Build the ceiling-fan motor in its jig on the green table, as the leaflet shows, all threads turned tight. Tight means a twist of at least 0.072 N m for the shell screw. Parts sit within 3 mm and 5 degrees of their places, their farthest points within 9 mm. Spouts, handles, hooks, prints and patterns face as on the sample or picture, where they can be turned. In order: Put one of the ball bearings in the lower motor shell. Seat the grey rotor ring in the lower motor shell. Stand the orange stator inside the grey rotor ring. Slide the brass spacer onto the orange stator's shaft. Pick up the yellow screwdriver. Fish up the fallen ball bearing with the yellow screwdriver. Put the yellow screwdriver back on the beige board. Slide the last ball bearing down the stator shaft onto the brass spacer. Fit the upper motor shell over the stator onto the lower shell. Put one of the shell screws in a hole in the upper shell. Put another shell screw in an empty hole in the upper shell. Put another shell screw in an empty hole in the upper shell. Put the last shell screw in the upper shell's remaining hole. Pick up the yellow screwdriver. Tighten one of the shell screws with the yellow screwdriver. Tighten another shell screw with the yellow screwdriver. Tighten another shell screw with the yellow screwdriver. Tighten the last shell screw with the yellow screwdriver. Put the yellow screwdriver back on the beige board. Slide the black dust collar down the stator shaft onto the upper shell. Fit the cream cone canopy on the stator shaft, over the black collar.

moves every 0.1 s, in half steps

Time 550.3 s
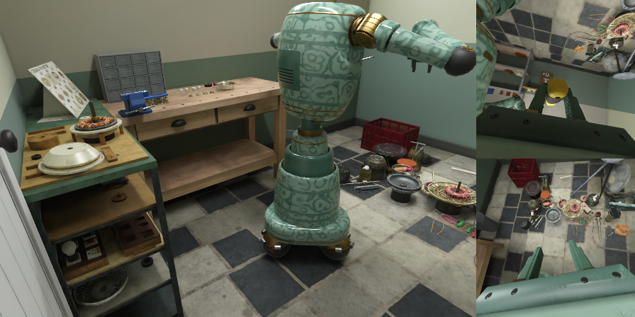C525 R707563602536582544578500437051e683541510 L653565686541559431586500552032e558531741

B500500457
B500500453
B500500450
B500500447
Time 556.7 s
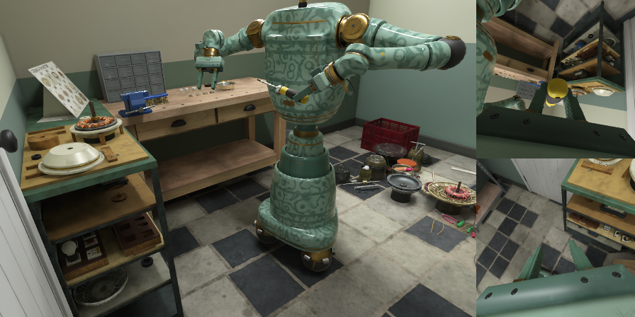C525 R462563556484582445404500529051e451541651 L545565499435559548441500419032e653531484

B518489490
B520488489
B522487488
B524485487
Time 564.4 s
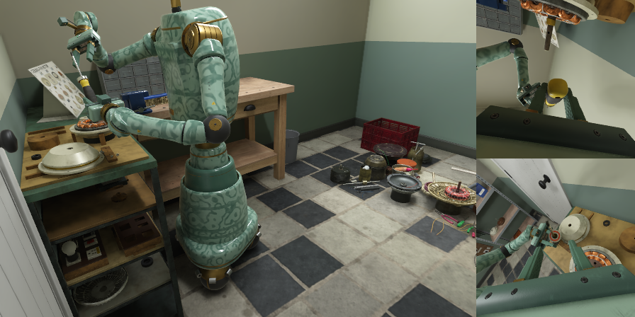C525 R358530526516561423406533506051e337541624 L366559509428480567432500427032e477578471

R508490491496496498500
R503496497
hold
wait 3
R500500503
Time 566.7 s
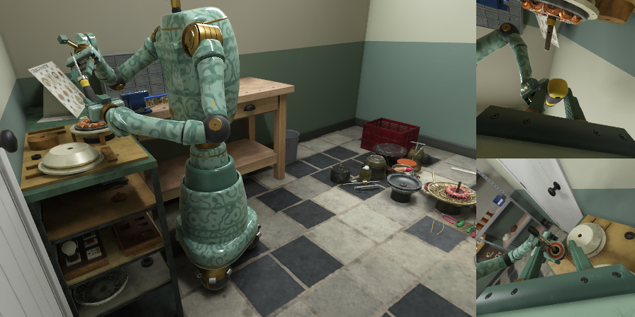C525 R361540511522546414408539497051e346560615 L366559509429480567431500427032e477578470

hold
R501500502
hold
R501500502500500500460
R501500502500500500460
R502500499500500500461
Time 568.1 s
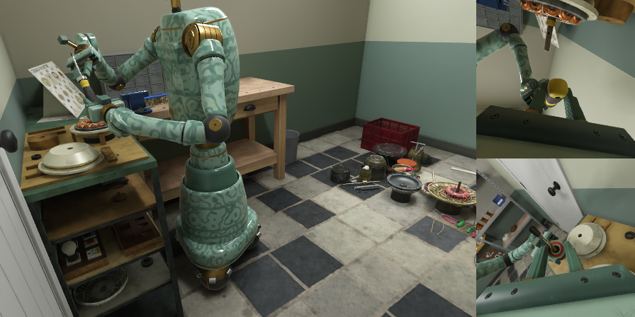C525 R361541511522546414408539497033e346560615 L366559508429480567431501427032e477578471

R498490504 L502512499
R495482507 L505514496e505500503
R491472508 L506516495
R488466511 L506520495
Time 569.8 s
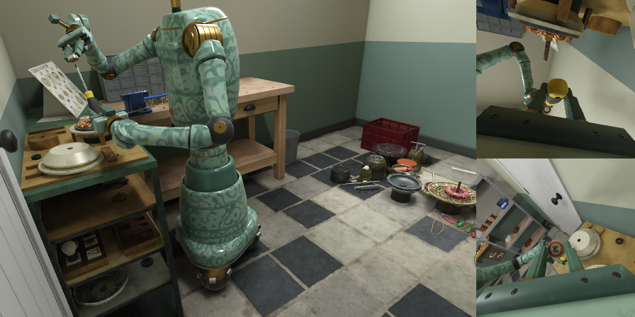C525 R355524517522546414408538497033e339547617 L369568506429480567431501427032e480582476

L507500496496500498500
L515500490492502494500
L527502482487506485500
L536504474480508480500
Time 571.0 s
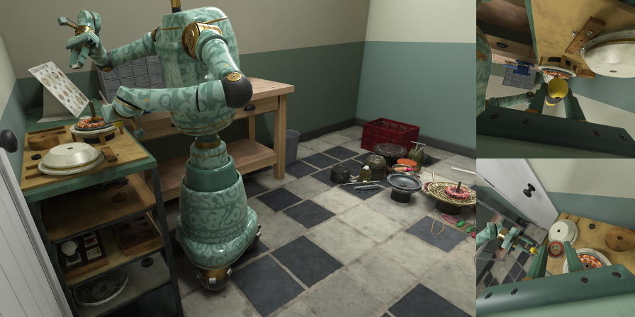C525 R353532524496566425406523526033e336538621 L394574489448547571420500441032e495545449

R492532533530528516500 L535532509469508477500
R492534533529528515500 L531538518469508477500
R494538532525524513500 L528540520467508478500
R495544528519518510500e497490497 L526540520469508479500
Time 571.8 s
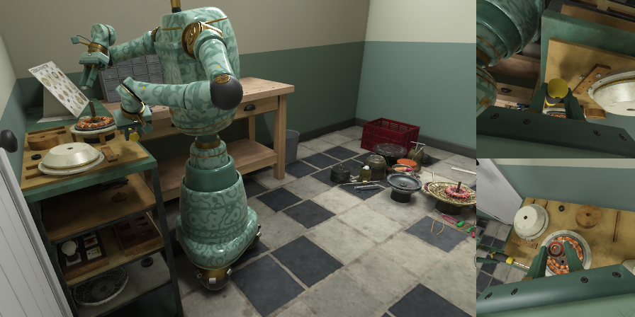C525 R351554534473579446413504549033e335534624 L402593495470582549415500448032e488545447

R502552509 L495546510496500498500
R500542506 L495540507
R500528503 L498530504500500500500
R501516502 L498522504
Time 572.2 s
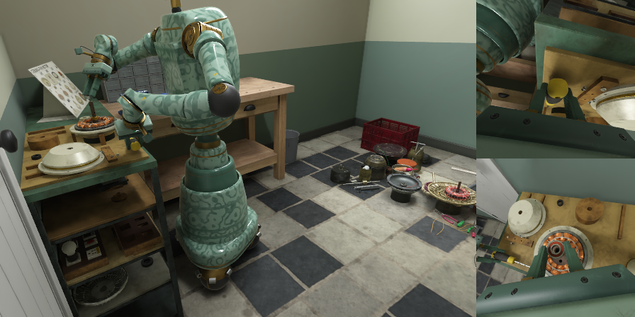C525 R351561535473579445413504548033e337542627 L401601496471583548415500448032e486551449

R501506502 L500516503
L500510500
L500506500
hold
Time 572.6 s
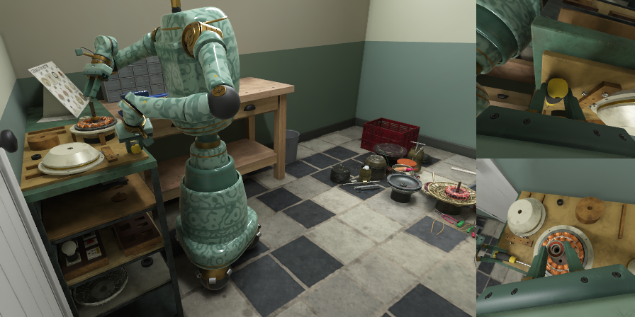C525 R351562535473579445413504548033e337542627 L401604496471583548415500448032e486552450

L501500502
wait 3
L500500500
hold
L500502500
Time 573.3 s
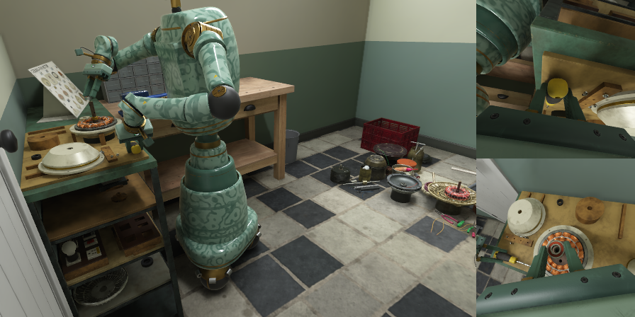C525 R351562535473579445413504548033e337542627 L401604496471583548415500448032e486552450

hold
L500498500
hold
hold
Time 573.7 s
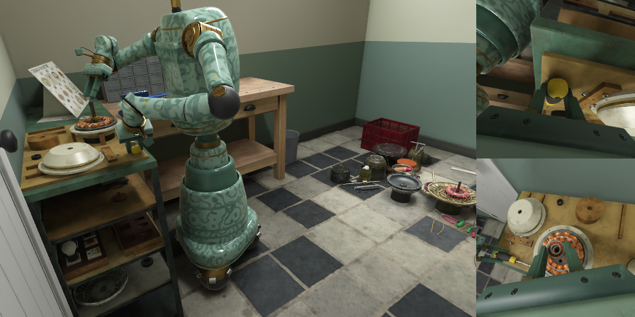C525 R351562535473579445413504548033e337542627 L401604496471583548415500448032e486552450

hold
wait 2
L501500502500500500522
hold
hold
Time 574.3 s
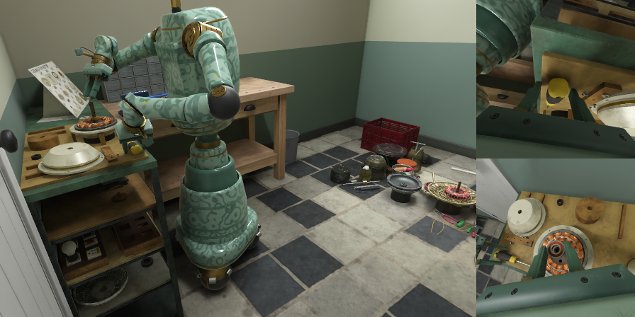C525 R351562535473579445413504548033e337542627 L401604496471583548415500448054e486553450

hold
hold
L502496499
L503492497
L506486492
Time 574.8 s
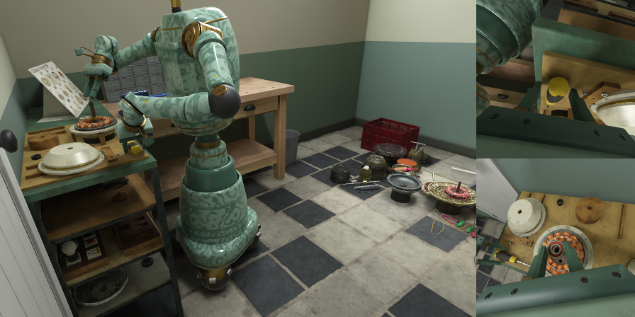C525 R351562535473579445413504548033e337542627 L401603496471583548415500448054e486552450

L508476488
L510466484
L508462479498502501500
L498460480494510505500
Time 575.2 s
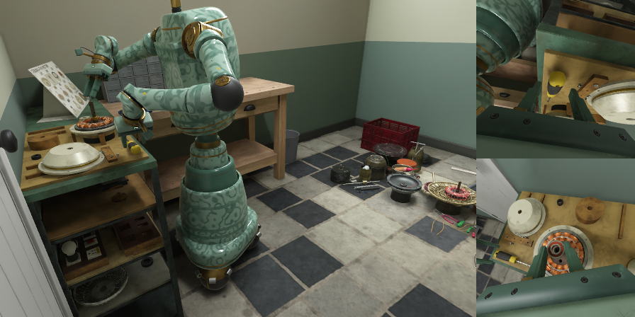C525 R351562535473579445413504548033e337542627 L403596492471583547414499449054e489546448

L488460484488518508500
L479466489481528511500
L473472494476538515500
L473476497472544517500
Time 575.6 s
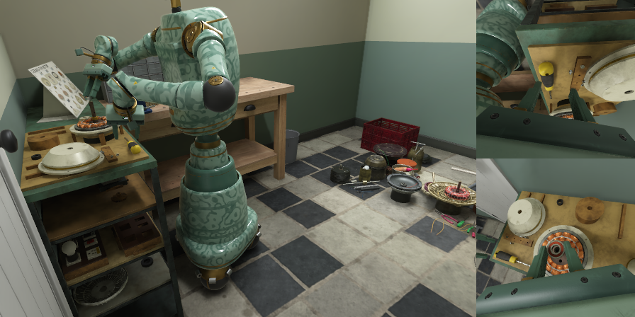C525 R351562535473579445413504548033e337542627 L398589489473587541405484472054e483546446

L475476498470544518500
L474478501470544521500
L474478501470546521500
L474478501470544518500
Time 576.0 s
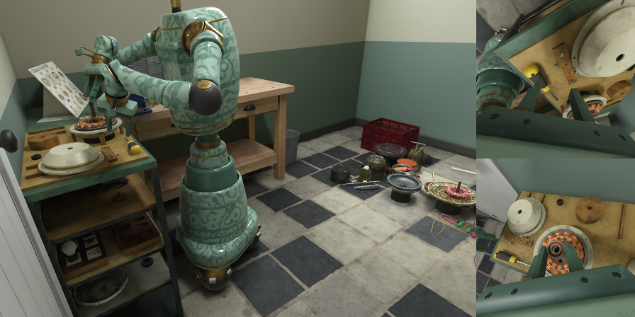C525 R351562535473579445413504548033e337542627 L392584489472591531406468511054e474548446

L476478503470544518500
L477478504472544519500
L478478506472544519500
L477478507470544518500
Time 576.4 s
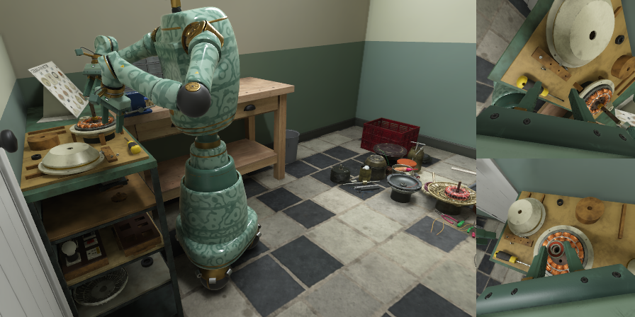C525 R351562535473579445413504548033e337542627 L387580490468593521421462549054e467549446

L478478506470544518500
L480478507472544519500e475510508
L481478509472546519500
L481478509470544518500
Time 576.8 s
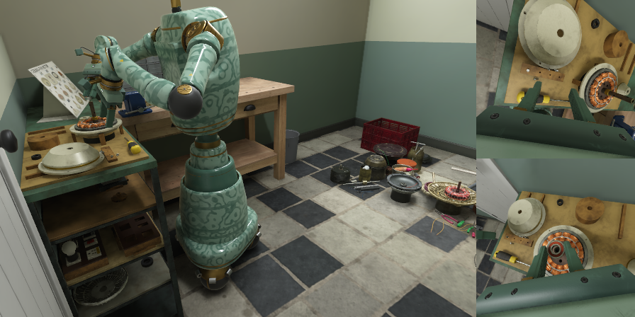C525 R351562535473579445413504548033e337542627 L382575491461591512449467579054e461550448

L482478510470544518500
L482478510472544519500
L485478510472544519500
L486478512470544521500
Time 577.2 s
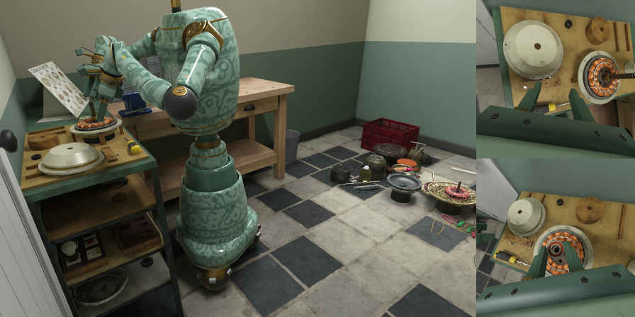C525 R351562535473579445413504548033e337542627 L378570493452587507483482597054e457551449

L486478512472542519500
L488480513476538515500e489512509
L491482514481532511500
L492488512487520509500
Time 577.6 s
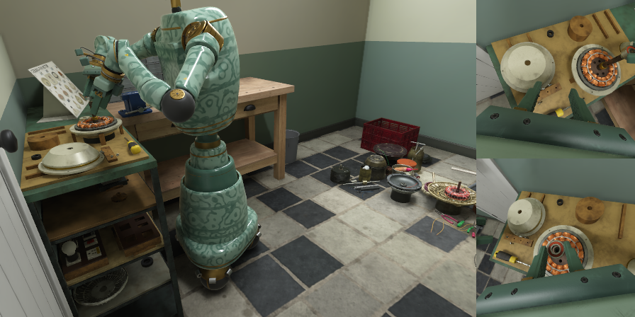C525 R351562535473579445413504548033e337542627 L376566496445583507510499599054e455553450

L495492510494510505500
hold
hold
R501502502500500506500
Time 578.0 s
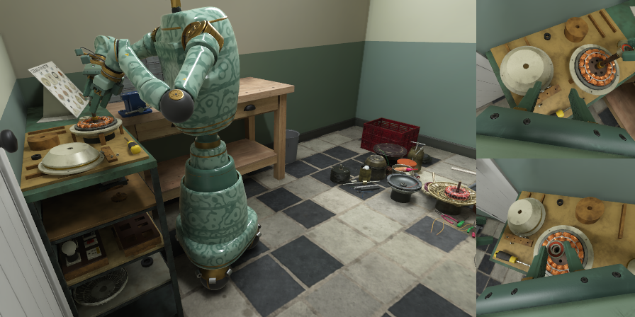C525 R351562535473579445413503549033e337542627 L375566497444582507513500599054e454554450

R501506502499500508500
R503504500500500506500
hold
hold
hold
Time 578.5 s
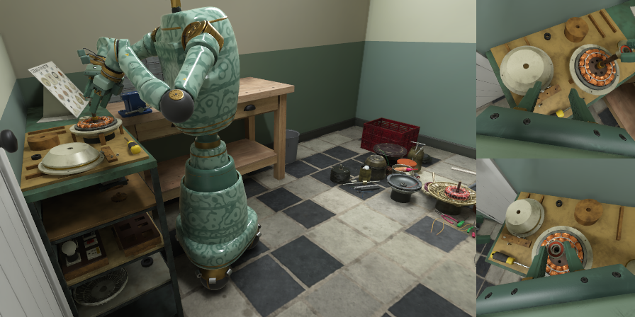C525 R351563535470578445413500549033e337543627 L375566497444582507513500599054e454554450

R498502501
R498506501
R498508501
R501506502
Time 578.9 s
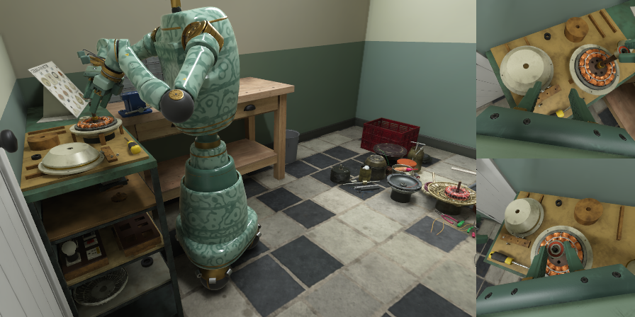C525 R351564535470578445413500548033e338544627 L375566497444582507513500599054e454554450

R501506502
hold
R500502500
hold
R501500502
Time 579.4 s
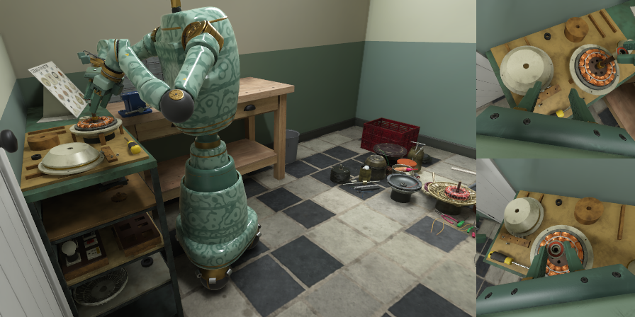C525 R351565535470578445413501548033e338545628 L375566497444582507513500599054e454554450

hold
hold
R500504500
R500512500
R501524502
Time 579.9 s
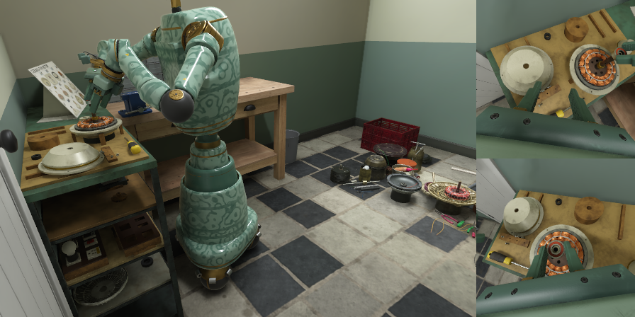C525 R351566535470578445413501549033e338546628 L375566497444582507513500599054e454554450

R501534502
R501540502
R500540500
R500536500501500502500
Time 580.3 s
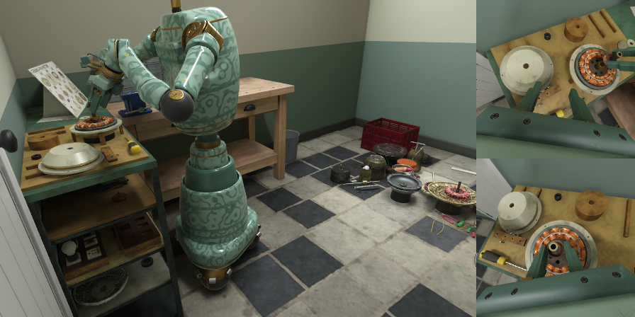C525 R351574535470578445413501548033e341551630 L375566497444582507513500599054e454554450

R500534500
R500530500
R501540502
R498544501
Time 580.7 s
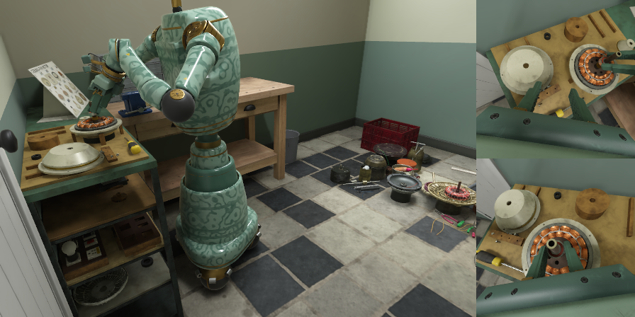C525 R351578535468576444413500549033e343554632 L376566497444582507513500599054e454554450

R499542498
R500536500
R500540500
hold
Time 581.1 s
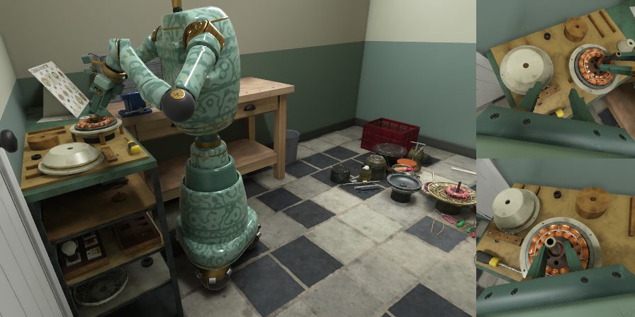C525 R351580535468575443413499549033e343555632 L376566497444582507513500599054e454554451

L496500498
R499540498
hold
R499538498
R500522500
R503504503
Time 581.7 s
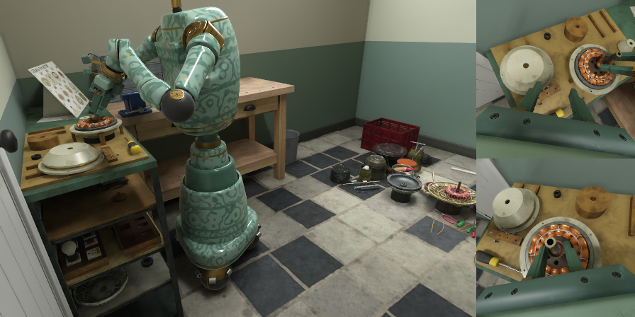C525 R351580535468576444413500549033e343554632 L375566497444582507513500599054e454554450

R503502503
hold
R503500503
hold
R500500500500500500500
